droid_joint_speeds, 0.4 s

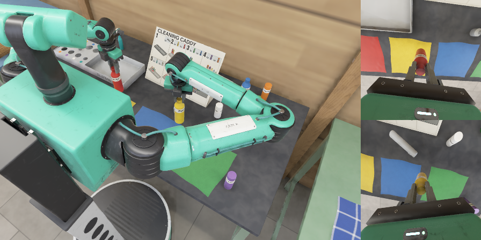R joints 83 42 -82 131 -99 93 -114, 442 -126 240, 12 5 -99, 37 -93 0, 23. L joints 75 57 -73 129 87 -99 64, 443 239 238, -1 0 -100, -10 -99 0, 25. Torso joints 686. Base. Camera -151 -502 1008, 52 32 -79, 53 -85 0

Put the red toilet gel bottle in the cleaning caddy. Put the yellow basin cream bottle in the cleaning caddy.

[0.00, 0.00, 0.00, 0.00, 0.00, 0.00, 0.00, 1.00, 0.00, 0.00, 0.00, 0.00, 0.00, 0.00, 0.00, 1.00, 0.000, 0.006, 0.320, -0.010]
